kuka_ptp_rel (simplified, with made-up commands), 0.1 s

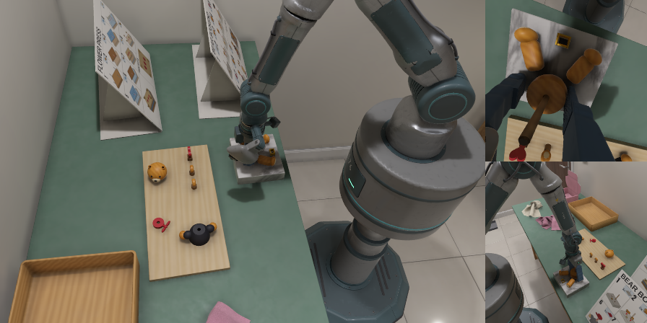R joints 5 40 123 -3 17 -9, 469 -44 47, 0 -2 -100, -12 99 -2, 66. Torso joints 249. Base. Camera 585 723 970, -8 -63 -77, -100 6 5

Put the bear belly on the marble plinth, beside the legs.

PTP_REL {A1 -0.09, A2 -0.19, A3 0.04, A4 0.01, A5 0.15, A6 0.08}
GRIP(70.9)
